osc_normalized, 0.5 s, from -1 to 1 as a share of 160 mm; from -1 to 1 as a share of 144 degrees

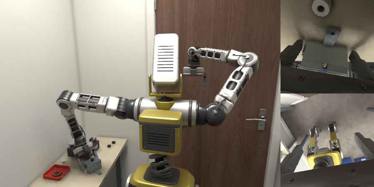R 322 -114 465, 0 0 -100, 0 -100 0, 110. L 75 462 22, -24 -52 -82, 90 -43 0, 99. Base. Camera -868 -159 707, 93 29 -23, 29 -96 -2

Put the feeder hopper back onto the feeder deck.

[0.000, 0.000, 0.000, 0.000, 0.000, 0.000, -1.00, 0.000, 0.000, -0.003, 0.000, 0.000, 0.000, -0.34, 0.000, 0.000, 0.000]
